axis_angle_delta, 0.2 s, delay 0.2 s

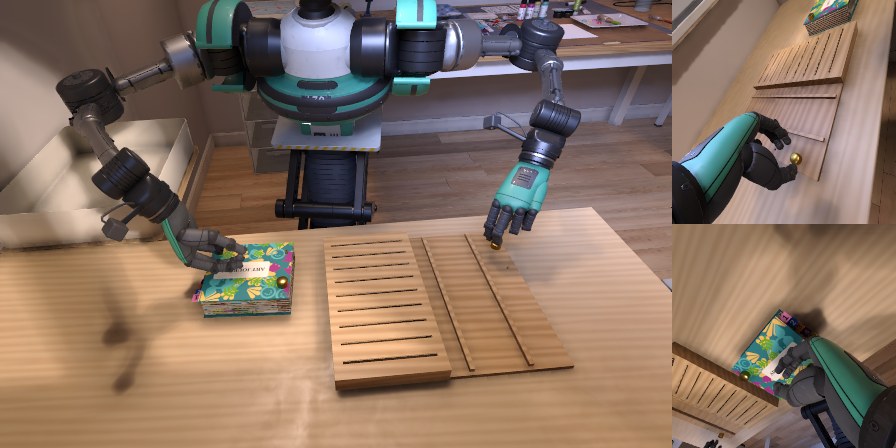R 506 -92 82, -15 92 -35, 6 -35 -94, 11, tips 15 34 125, 23 60 125, 6 60 125, -10 40 66, -21 39 60. L 364 383 50, 1 0 -100, -85 52 -1, 31, tips 15 -24 124, 24 -69 125, 6 -70 125, -10 -40 66, -21 -40 59. Base. Camera 990 154 570, -76 -11 -64, -12 99 -3

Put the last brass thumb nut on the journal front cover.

right position: 0.0 -0.1 -0.5; rotation: 0.91 0.41 0.09 0.7; gripper: 1.4; thumb: 0.0 0.0 0.0; middle: 0.0 0.7 0.1; ring: 0.0 0.0 0.0; little: 0.0 0.0 0.0
left position: 0.1 0.0 -2.1; gripper: 3.0; thumb: 0.1 0.0 0.0; middle: 0.0 0.0 -0.1; ring: 0.0 0.0 0.0; little: 0.0 0.0 0.0
base: 0.0 0.0 0.0
